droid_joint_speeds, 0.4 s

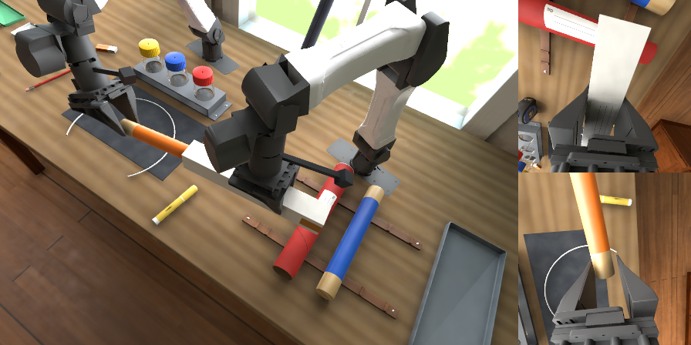R joints 13 29 74 64 65 87, 468 -94 128, 9 45 -89, 94 26 23, 39. L joints 17 12 90 79 93 -56, 359 257 127, -1 6 -100, 95 30 1, 44. Camera 620 388 646, -44 -34 -83, -69 71 8

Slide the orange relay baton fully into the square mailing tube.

[0.00, 0.02, 0.00, 0.00, -0.03, -0.03, 0.64, 0.00, 0.00, 0.00, 0.00, 0.00, 0.00, 0.47]
